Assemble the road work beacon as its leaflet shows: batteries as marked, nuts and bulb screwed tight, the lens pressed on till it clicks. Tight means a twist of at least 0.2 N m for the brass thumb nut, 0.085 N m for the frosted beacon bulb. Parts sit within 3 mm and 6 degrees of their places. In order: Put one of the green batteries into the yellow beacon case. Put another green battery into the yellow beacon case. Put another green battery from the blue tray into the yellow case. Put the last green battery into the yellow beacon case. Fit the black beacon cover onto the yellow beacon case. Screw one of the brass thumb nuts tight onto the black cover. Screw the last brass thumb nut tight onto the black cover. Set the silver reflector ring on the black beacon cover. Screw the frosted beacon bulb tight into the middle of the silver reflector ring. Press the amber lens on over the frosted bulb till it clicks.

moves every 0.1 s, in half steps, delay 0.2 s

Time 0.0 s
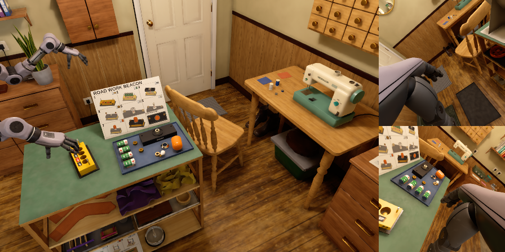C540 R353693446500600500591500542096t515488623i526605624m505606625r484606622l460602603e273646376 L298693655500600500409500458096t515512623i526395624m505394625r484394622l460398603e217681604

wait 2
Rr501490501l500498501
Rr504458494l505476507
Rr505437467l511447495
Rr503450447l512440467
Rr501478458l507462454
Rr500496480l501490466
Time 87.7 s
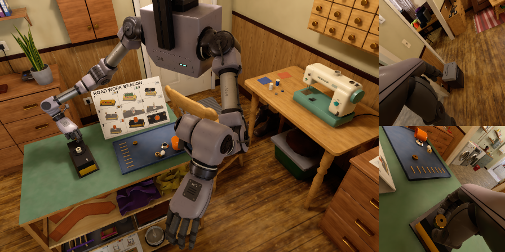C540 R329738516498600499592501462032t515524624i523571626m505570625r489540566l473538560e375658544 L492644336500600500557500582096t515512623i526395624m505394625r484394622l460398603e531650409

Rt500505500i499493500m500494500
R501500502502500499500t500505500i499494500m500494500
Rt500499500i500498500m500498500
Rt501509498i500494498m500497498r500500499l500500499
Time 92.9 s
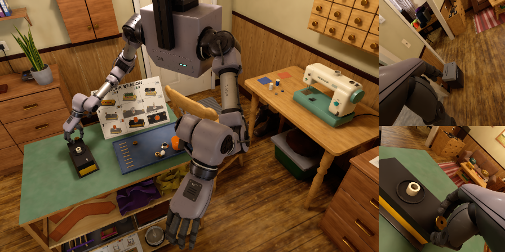C540 R329737516500600501441501420038t515520624i523574626m505573625r489540566l473538559e396658588 L492644336500600500557500582096t515512623i526395624m505394625r484394622l460398603e531650409

R498498499499414498500
R499496498499412498500t500502500i500497500m500498500
R499496498499400498500t500503499i500496499
R499498498499390498500t501511498i499493498m500495498r500501498l500500499
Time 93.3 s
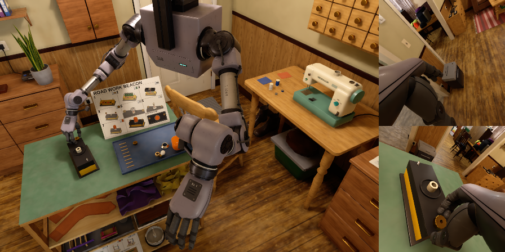C540 R329738516499600501496501400038t515520624i523574626m505573625r489540566l473538559e385654582 L492644336500600500557500582096t515512623i526395624m505394625r484394622l460398603e531650409

R499498498499388496500t500501500i500499500m500499500r500500501l500499500
R499498498501386496500t500505500i500498500m500497500r500500499l500500499
R501498498501386498500t499496501i500503501m500501501r500500501l500500501
R503496497501396498500t500499501i500501500m500499500
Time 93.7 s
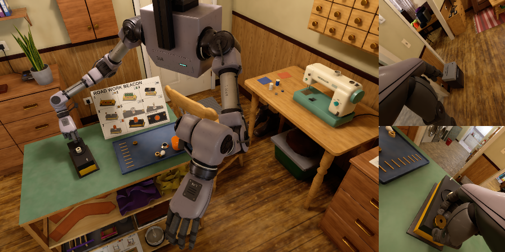C540 R329738516498600499567501426028t515526623i522569625m505570625r489540565l473538559e378658557 L492644336500600500557500582096t515512623i526395624m505394625r484394622l460398603e531650409

R504496499503436497500t500501501i500501500m500496500r500500501
R504498499t500504500m500495500
Rt500505500m500495500
Rt500505500m500495500
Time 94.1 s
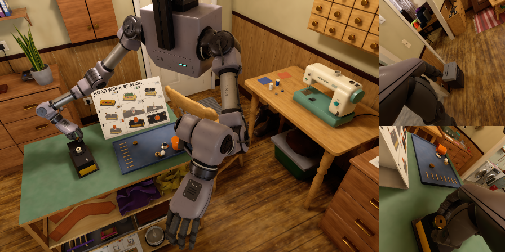C540 R329737516500600499597500475027t515526625i523570625m505567625r489540566l473538560e374657538 L492644336500600500557500582096t515512623i526395624m505394625r484394622l460398603e531650409

Rt501507498i500497499m500498499
Rt501516495i499492498m500494497r500500497l500500497
Rt502524491i499489497m500490495
Rt503526490i499490497m500488494r500500497
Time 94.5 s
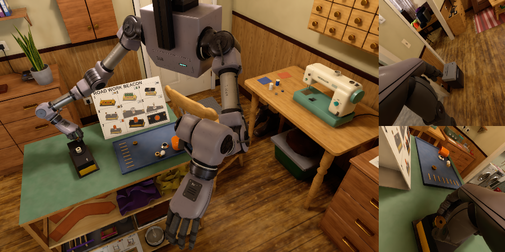C540 R329737516500600500597500475022t515529625i522568625m505564625r489540566l473538559e374657538 L492644336500600500557500582096t515512623i526395624m505394625r484394622l460398603e531650409

R502498499500504500500r500500497l500500498
R502498499500510500500l500500498
R502500499500538500500r500500497l500500498
R500500500500578500500r500501497l500500498
